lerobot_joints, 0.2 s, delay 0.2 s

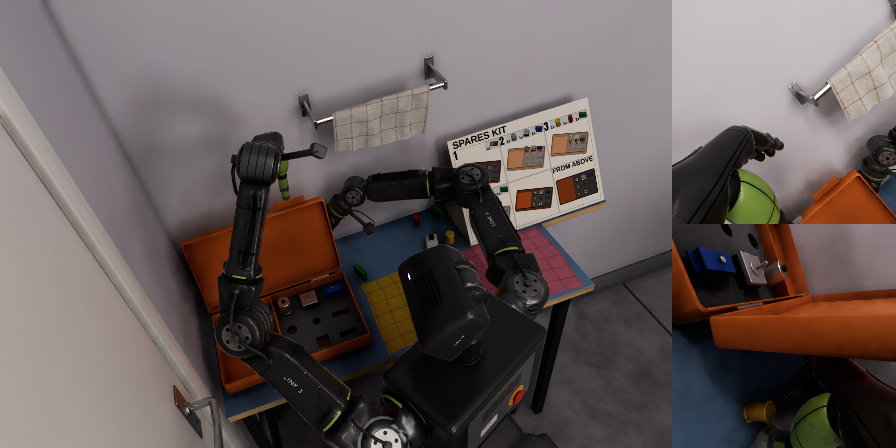R joints 102 36 -103 79 115 -40 -58, 622 -100 51, 47 1 -89, 9 99 5, 20, tips 15 22 124, 15 71 126, 6 43 74, -10 40 66, -21 39 59. L joints 125 13 -51 63 80 -93 22, 481 15 470, 28 -20 -94, -77 54 -34, 96, tips 15 12 123, 21 -106 124, 4 -106 125, -13 -107 122, -28 -104 102. Torso joints 230. Base. Camera -311 444 1152, 60 -40 -69, -67 -73 -15
{"right_j1.pos": 102.3, "right_j2.pos": 35.6, "right_j3.pos": -102.9, "right_j4.pos": 79.3, "right_j5.pos": 115.1, "right_j6.pos": -40.2, "right_j7.pos": -58.3, "right_grip.pos": 21, "right_thumb_x.pos": 15.0, "right_thumb_y.pos": 22.4, "right_thumb_z.pos": 124.3, "right_index_x.pos": 15.4, "right_index_y.pos": 71.3, "right_index_z.pos": 125.6, "right_middle_x.pos": 6.2, "right_middle_y.pos": 43.2, "right_middle_z.pos": 74.3, "right_ring_x.pos": -10.1, "right_ring_y.pos": 40.0, "right_ring_z.pos": 66.0, "right_little_x.pos": -21.5, "right_little_y.pos": 39.0, "right_little_z.pos": 59.2, "left_j1.pos": 125.4, "left_j2.pos": 13.4, "left_j3.pos": -51.1, "left_j4.pos": 63.0, "left_j5.pos": 80.3, "left_j6.pos": -93.0, "left_j7.pos": 22.0, "left_grip.pos": 100, "left_thumb_x.pos": 15.0, "left_thumb_y.pos": 12.0, "left_thumb_z.pos": 123.1, "left_index_x.pos": 21.1, "left_index_y.pos": -105.7, "left_index_z.pos": 124.2, "left_middle_x.pos": 4.0, "left_middle_y.pos": -106.2, "left_middle_z.pos": 125.3, "left_ring_x.pos": -12.6, "left_ring_y.pos": -106.9, "left_ring_z.pos": 121.5, "left_little_x.pos": -28.1, "left_little_y.pos": -104.4, "left_little_z.pos": 102.2, "t1.pos": 229.9, "forward.pos": 0.0, "left.pos": 0.0, "turn_left.pos": 0.0}

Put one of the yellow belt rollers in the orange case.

{"right_j1.pos": 100.0, "right_j2.pos": 36.1, "right_j3.pos": -102.8, "right_j4.pos": 80.0, "right_j5.pos": 114.1, "right_j6.pos": -37.9, "right_j7.pos": -58.8, "right_grip.pos": 21, "right_thumb_x.pos": 15.1, "right_thumb_y.pos": 22.2, "right_thumb_z.pos": 124.3, "right_index_x.pos": 15.2, "right_index_y.pos": 71.7, "right_index_z.pos": 125.6, "right_middle_x.pos": 6.1, "right_middle_y.pos": 43.4, "right_middle_z.pos": 73.8, "right_ring_x.pos": -10.1, "right_ring_y.pos": 40.1, "right_ring_z.pos": 66.2, "right_little_x.pos": -20.9, "right_little_y.pos": 38.9, "right_little_z.pos": 58.7, "left_j1.pos": 125.4, "left_j2.pos": 13.4, "left_j3.pos": -51.1, "left_j4.pos": 63.0, "left_j5.pos": 80.3, "left_j6.pos": -93.0, "left_j7.pos": 22.0, "left_grip.pos": 100, "left_thumb_x.pos": 15.0, "left_thumb_y.pos": 11.9, "left_thumb_z.pos": 123.1, "left_index_x.pos": 21.1, "left_index_y.pos": -105.6, "left_index_z.pos": 124.2, "left_middle_x.pos": 3.9, "left_middle_y.pos": -106.2, "left_middle_z.pos": 125.3, "left_ring_x.pos": -12.6, "left_ring_y.pos": -106.9, "left_ring_z.pos": 121.5, "left_little_x.pos": -28.1, "left_little_y.pos": -104.4, "left_little_z.pos": 102.2, "t1.pos": 229.9, "forward.pos": 0.0, "left.pos": 0.0, "turn_left.pos": 0.0}
